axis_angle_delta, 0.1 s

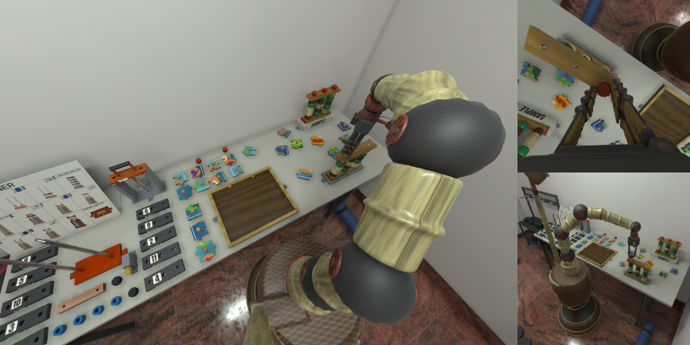R 502 -307 238, 0 0 -100, -79 62 0, 29. Base. Head -9 56. Camera 46 177 823, 55 -9 -83, -16 -99 0

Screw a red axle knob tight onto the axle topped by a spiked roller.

position: -0.3 -0.4 -0.7; rotation: -0.92 0.39 -0.01 0.2; gripper: 2.0
base: 0.0 0.0 0.0
